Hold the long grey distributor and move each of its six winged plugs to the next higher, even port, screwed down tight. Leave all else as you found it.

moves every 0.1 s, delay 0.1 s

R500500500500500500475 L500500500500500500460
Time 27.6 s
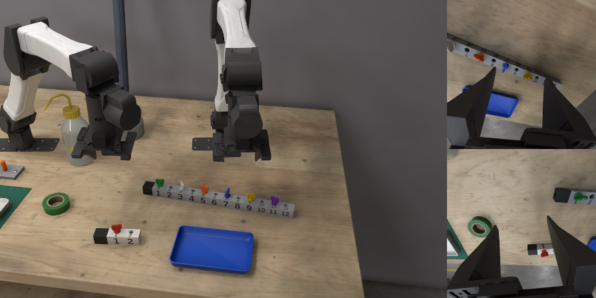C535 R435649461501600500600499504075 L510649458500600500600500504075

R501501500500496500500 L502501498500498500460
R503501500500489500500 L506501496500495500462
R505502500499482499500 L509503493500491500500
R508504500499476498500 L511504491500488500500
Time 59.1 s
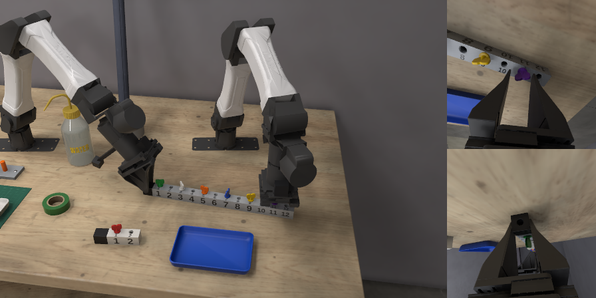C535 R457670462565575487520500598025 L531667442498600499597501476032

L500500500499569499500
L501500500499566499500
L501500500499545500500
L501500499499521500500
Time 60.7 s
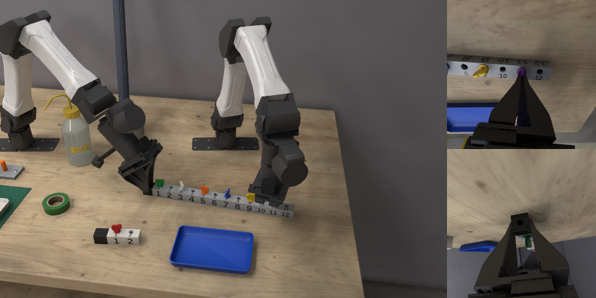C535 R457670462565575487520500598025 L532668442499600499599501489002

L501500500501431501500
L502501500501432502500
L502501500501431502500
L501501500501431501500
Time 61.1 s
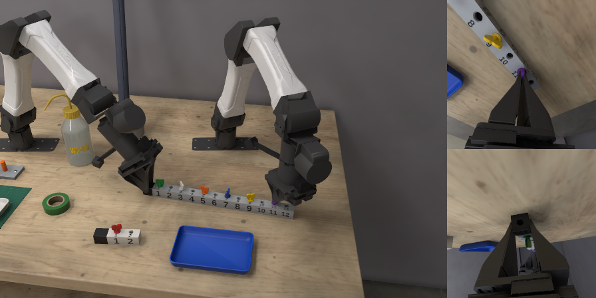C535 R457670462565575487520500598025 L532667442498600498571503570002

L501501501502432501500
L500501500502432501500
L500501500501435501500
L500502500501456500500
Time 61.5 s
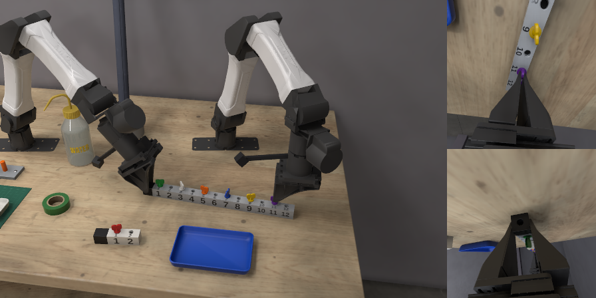C535 R457670462565575487520500598025 L532667442499600498491502600002

L500502500500479500500
hold
L500502500500499500500
L500502500500504500530
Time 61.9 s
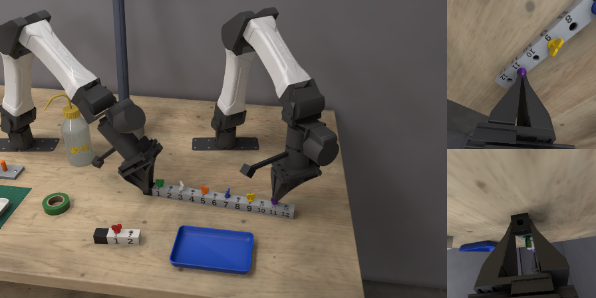C535 R457670462565575487520500598025 L532667442499600498463502593002

L501501499500525500500
L502500499499548499500
L502500499499564499500
L500501499499569499500
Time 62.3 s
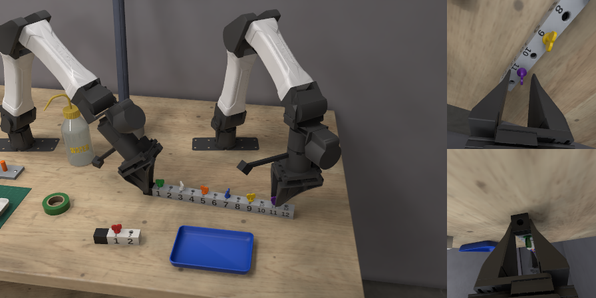C535 R457670462565575487520500598025 L533667442499600498501502600032

L499501499499570499500
L499500499499569499500
L498500500499569499500
L498500500499568499500
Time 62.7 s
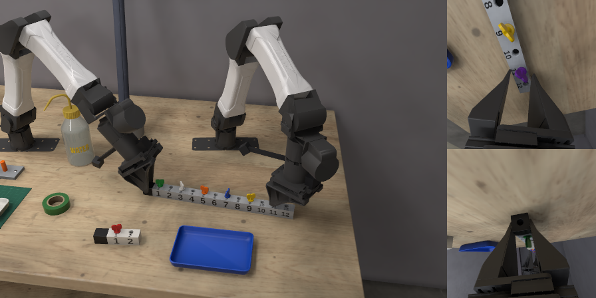C535 R457670462565575487520500598025 L532667442498600498579502561032

L498500501499569499500
L498500501499569499500
L498500501499569499500
L499500500499569499500
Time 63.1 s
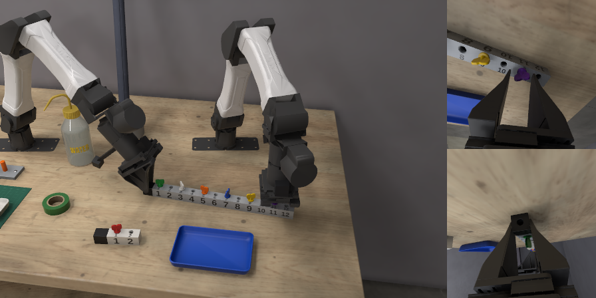C535 R457670462565575487520500598025 L532668442498600498597501477032

L500500500499570499500
L501500500499565499500
L500500500499544499500
L500500499499521500500
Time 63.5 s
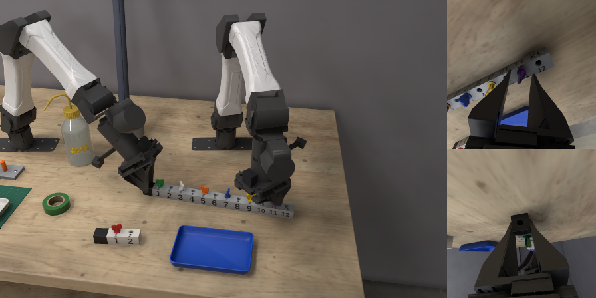C535 R457670462565575487520500598025 L532668443498600499546500411032

hold
hold
L500499500500500500468
hold
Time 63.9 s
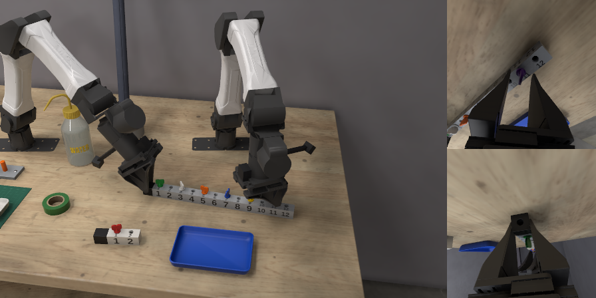C535 R457670462565575487520500598025 L532668442498600499537500407032

hold
hold
L500500499499496500500
L500500499500475500500
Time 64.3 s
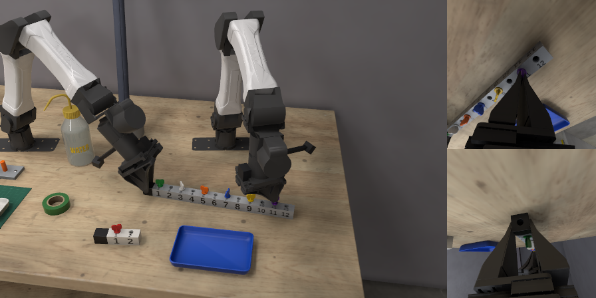C535 R457670462565575487520500598025 L532668442498600499537500407002

L499500499501452500500
R500501500500500500500 L499500499501437501500
L499499499500431501500
L500500499501430501500
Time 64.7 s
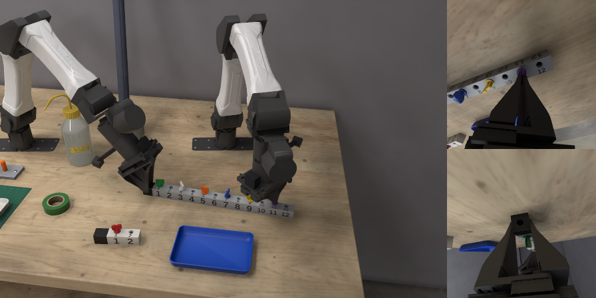C535 R457670462565575487520500598025 L532668442498600499583501445002

L500500499501430501500
L501500499501431501500
L501500499500431501500
L501500499500431501500
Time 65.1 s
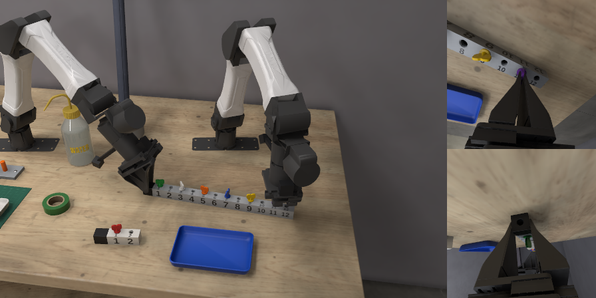C535 R457670462565575487520500598025 L532667442499600499598501521002

L501500500501431502500
L501501500501430502500
L501501500501431501500
L501501500501431501500
